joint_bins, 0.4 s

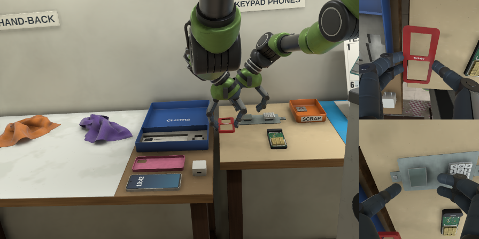R joints 3 26 49 43 -61 100, 639 -184 43, 2 3 -100, -50 -86 -3, 56, tips 0 -37 135, 12 36 136, -12 36 136. L joints -22 25 54 40 -87 77, 535 -33 66, 0 0 -100, -50 -87 0, 43, tips 0 29 145, 12 -31 146, -12 -31 146. Torso joints 750. Base. Camera -411 524 573, 84 -35 -40, -42 -90 -9

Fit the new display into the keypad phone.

128 138 98 137 143 112 84 128 133 126 128 123 125 128 123 126 128 128 128 128 128 128 58 128 128 128 128 128 128 128 128 128 128 128 128 128
